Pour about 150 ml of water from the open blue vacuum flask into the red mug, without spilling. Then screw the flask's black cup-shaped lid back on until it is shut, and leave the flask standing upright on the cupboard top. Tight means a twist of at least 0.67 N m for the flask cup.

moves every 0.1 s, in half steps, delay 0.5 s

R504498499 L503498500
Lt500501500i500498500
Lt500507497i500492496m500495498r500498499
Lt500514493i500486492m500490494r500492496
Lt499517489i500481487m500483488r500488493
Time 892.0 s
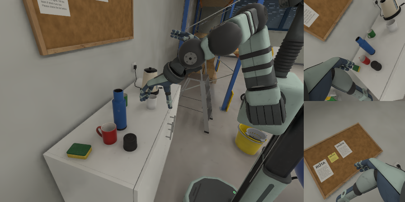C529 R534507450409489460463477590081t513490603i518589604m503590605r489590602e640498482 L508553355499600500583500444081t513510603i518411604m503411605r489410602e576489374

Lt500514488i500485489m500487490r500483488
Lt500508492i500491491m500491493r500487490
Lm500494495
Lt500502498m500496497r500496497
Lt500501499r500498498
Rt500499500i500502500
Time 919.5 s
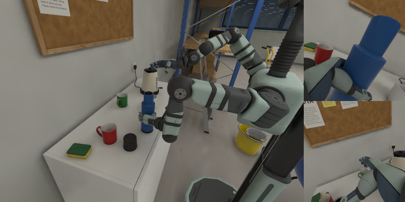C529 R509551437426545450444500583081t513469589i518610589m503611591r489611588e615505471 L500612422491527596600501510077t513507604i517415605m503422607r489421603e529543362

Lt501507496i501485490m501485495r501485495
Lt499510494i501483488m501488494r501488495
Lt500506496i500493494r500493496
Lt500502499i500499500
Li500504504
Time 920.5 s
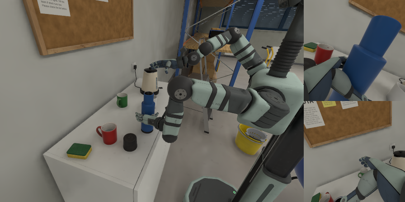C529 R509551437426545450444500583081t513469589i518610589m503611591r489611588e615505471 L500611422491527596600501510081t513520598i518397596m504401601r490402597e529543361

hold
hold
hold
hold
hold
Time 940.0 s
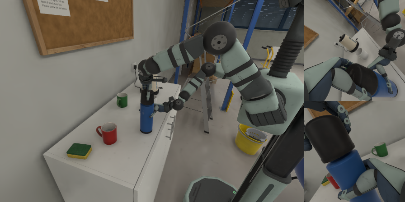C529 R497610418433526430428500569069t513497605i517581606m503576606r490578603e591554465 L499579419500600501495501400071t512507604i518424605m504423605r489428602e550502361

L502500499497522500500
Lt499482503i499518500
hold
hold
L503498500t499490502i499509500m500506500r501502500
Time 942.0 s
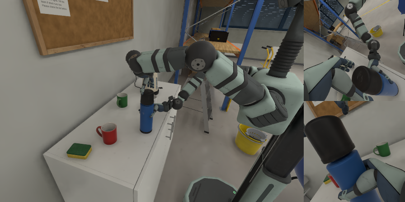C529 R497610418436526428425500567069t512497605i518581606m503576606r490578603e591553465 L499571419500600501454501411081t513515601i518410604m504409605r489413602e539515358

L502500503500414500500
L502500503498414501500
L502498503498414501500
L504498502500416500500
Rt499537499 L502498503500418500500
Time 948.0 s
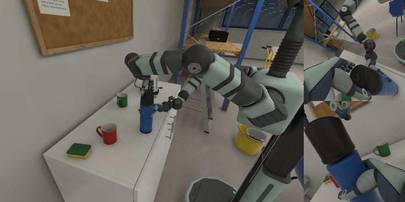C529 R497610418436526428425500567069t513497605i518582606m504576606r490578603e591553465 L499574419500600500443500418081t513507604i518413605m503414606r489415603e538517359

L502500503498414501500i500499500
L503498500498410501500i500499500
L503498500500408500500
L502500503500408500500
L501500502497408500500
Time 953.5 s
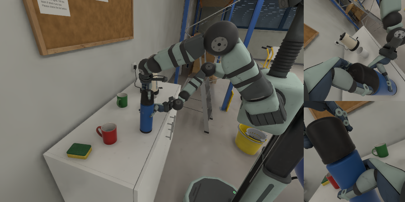C529 R497610419433526430428499569069t514498605i518581606m503576606r490579603e591554465 L499579419499600500505500400068t521501605i514416606m501424605r489422602e550502357

Lt499501500i500498499m500497500r500496500
Lt496506499i502491496m501490500r500492500
Lt492511496i504487493m501485498r500486498
L504498499t490514493i504483489m502486496r501487497
L503488500t493507496i503492494m502491497
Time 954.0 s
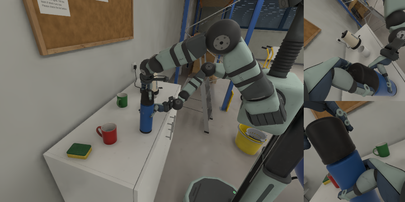C529 R497610418435526429426499567069t513497605i518581606m504576606r490579603e591554465 L499579419500600500512500401073t523504605i513414605m500423605r489421602e551501357

Lt497501499i502498499
Lt502498501i501503503m501499500
Li500504503
Li500504502
Lt499500500i500503502
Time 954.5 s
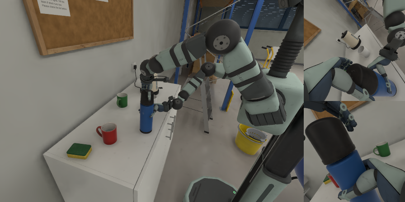C529 R497610418436526428425500567069t513497605i518582606m503576607r490579603e591554465 L499579419500600500511500401081t514517600i516401598m502407603r489406600e551501356

Rt499522501i500491501m500490499r500494500 L503492500t498500500
R503500500t500504500i500499500m500498500r500499500 L503476500t498500500
Rt500499500i500501500m500501500r500501500 L504460499
Ri500502500 L509448496
Rt499500501i500501500m500501500r500501500 L519444492
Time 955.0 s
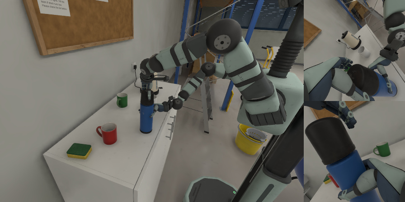C529 R497610418436526428425500566069t513497605i518582606m503576607r490579603e591554465 L499578419500600501511501401081t515516600i518404600m503405603r490404599e551500356

Rm500501500r500501500 L528440485
Rt499500500i500502499m500504500r500504500 L537444479
Rt500497499i500507497m500512499r500509499 L540448477
Rt500492496i500513493m500517496r500512497 L535458480
Rt499487492i499515491m500515494r500513495 L524472488
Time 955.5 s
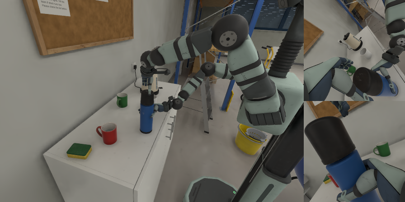C529 R497610418436526428425500566076t513493604i518585606m504578607r490580603e591553465 L500569418500600501511501401081t513516601i518405601m503405603r490404599e554498354

R502498503t501488493i500513492m500512493r500512493 L515484494
R506498505t498490493i500511492m500511492r500511493
R513496511t500491493i500509493m500511491r500511492 L504498499
R518494519t500492493m500510492r500510493
R526494526r500508494
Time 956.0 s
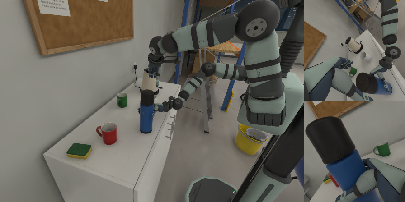C529 R497610418436526428425500566081t513486602i518594601m504592604r490591601e591554465 L509556412500600501512501401081t513516601i518405601m503405603r490404599e564490347

R533490533
R538488539
R542484546
R542482546
R539480541
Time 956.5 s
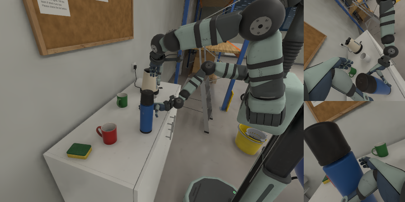C529 R500609421436526428425500566081t513470591i518610590m504609592r490608590e592552467 L509555412500600501511501401081t513516601i518405601m503405603r490404599e566490346

R530482532
R521486522
R514492512
hold
hold
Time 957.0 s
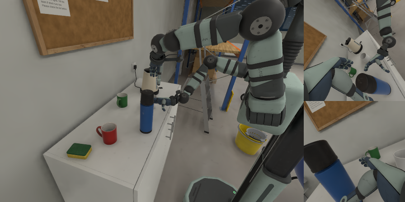C529 R510606433436526428425500567081t513469589i518610590m504611591r490611588e597545476 L510555412500600501511501401081t513516601i518405601m503405603r490404599e566490346

hold
hold
hold
hold
hold
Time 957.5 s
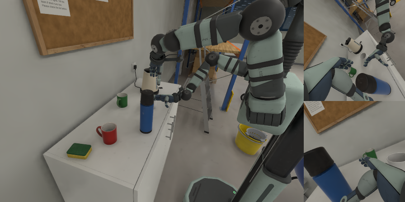C529 R513604437436526428425500566081t513469589i518610590m504611591r490611588e601541480 L510555412500600501511501401081t513516601i518405601m503405603r490404599e566490346

hold
hold
hold
hold
hold
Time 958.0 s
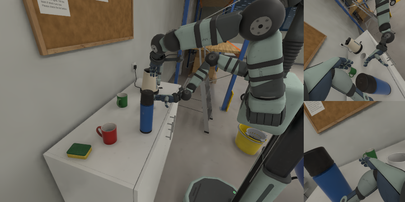C529 R513604437436526428425500566081t513469589i518610590m504611591r490611588e601541480 L510555412500600501511501401081t513516601i518405601m503405603r490404599e566490346

hold
hold
hold
hold
hold
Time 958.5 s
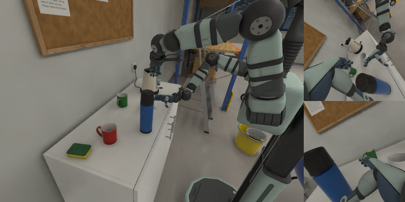C529 R513604437436526428425500566081t513469589i518610590m504611591r490611588e600541480 L510555412500600501511501401081t513516601i518405601m503405603r490404599e566490346

hold
hold
hold
hold
hold
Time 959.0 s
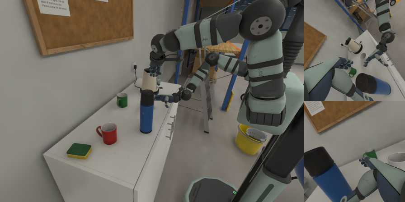C529 R513604437436526428425500566081t513469589i518610590m504611591r490611588e600541480 L510555412500600501511501401081t513516601i518405601m503405603r490404599e566490346

done
